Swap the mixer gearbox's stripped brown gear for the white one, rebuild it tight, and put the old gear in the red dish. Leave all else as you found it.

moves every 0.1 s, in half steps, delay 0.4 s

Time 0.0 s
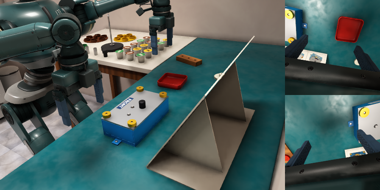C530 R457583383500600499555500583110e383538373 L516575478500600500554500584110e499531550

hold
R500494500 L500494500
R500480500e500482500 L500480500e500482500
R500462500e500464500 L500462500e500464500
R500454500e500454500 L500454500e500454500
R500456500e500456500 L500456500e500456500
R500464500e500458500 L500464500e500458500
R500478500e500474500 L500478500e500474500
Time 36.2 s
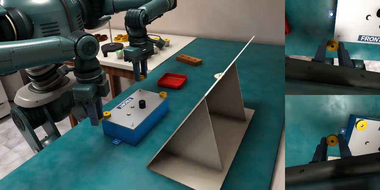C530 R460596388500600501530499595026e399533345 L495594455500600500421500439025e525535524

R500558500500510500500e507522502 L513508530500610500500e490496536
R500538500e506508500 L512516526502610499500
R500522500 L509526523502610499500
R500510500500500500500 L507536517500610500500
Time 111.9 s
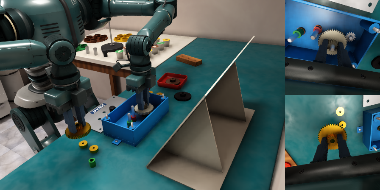C530 R451593380500600500555500583023e386530344 L495609427500600500555500584022e522540496

L500510500
L499510502
L499508502
hold
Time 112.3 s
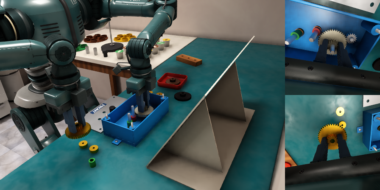C530 R451593380500600500555500583023e386530344 L495612427500600500555500584022e522541496

hold
L500500500502500499516
hold
L500500500500500500500
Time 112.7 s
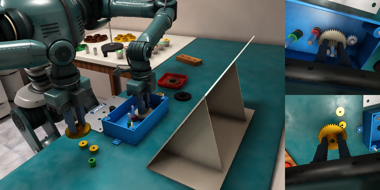C530 R451593380500600500555500583023e386530344 L495614428500600500555500584022e522542496

hold
L500496500
L500478500
R503498503 L500456500
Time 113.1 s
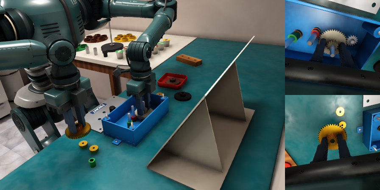C530 R451593380500600500555500583023e386530344 L495614428500600501555499584036e522542495

R513498515 L500436500
R528498532 L505426505500500500506
R546498553 L524438520
R564498571 L545460539
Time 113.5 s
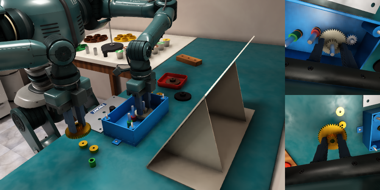C530 R451593380500600500555500583023e386530344 L495612428500600500555500584038e522541496

R571500582 L564482557
R574500585 L576494563
R574498585e607492546 L582498568
R572500583e601492554 L582500570
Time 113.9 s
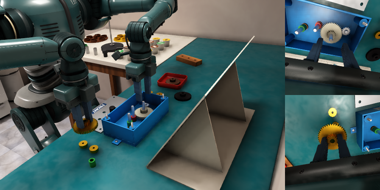C530 R457593387500600500555500583023e395529345 L497598429500600500555500584044e523534499

R568504578499500498500 L581500571
R561510568 L580502569
R542520546 L571512561
R521526523 L558522550
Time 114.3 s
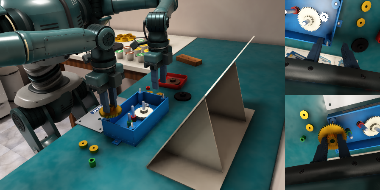C530 R473593405499600500555500583023e420528353 L512595442500600500555500584044e525533516

R506520507 L536530531e496508522
L516532514e498502507
L505520505e500504500
hold
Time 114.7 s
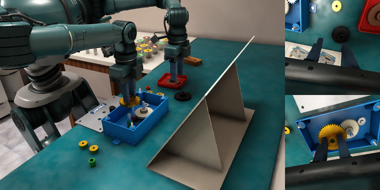C530 R485596419500600500555500583023e436530364 L529597457500600500555500584044e524534531

R500496500
hold
hold
R500502500
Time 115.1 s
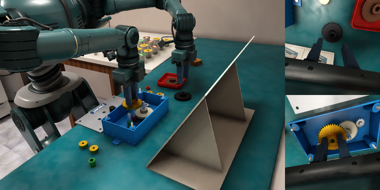C530 R486599420500600500555500583023e437531365 L534602461500600500555500584044e523536534

R500506500
R500508500
R500508500
R500510500
R498510501
